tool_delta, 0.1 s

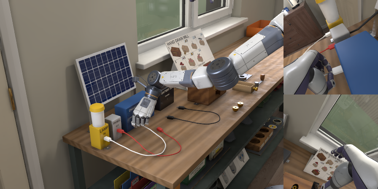R 290 240 1731, 0 100 0, -73 0 68, 96, tips 15 -12 123, 21 106 124, 4 106 125, -13 107 122, -28 104 102. L -43 714 1315, -14 98 15, 51 -6 86, 0, tips 16 -37 106, 19 -53 108, 7 -45 63, -10 -43 56, -22 -42 51. Base. Camera 751, -2 39 92, 100 4 0

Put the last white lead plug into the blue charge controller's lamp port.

R500501501500500500500t500500500 L506504501500500500501t502493497i501507496m500500500r500500500l500500500 B500500500
